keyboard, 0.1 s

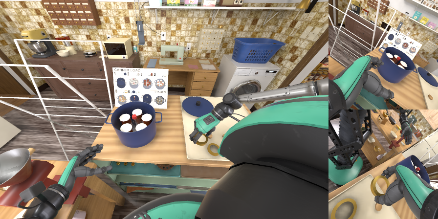R 185 472 302, -1 100 5, -93 1 -37, 61, tips 15 8 125, 24 85 125, 6 84 125, -9 40 58, -21 40 53. L -232 425 185, 68 47 56, 63 1 -77, 90, tips 15 6 124, 21 -99 126, 4 -100 125, -12 -100 122, -28 -100 105. Base. Head -32 42. Camera 598, 0 68 73, 100 -1 0

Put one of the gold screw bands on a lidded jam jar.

R> a21 r17 w5 q2 x14 ring 0 1 -1
